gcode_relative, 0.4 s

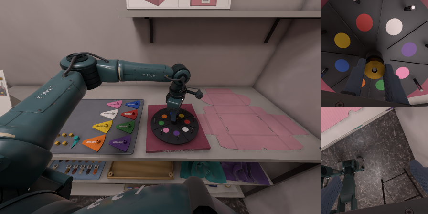R 352 -398 1052, 0 0 -100, 0 -100 0, 110. L 482 56 936, 0 0 -100, -99 15 0, 29. Base. Head 16 40. Camera 111 23 1300, 74 21 -64, 27 -96 0

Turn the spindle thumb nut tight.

T2 G91 G1 X-0.5 Y0.2 Z-0.2 A0.0 B0.1 C-19.9 S0.0
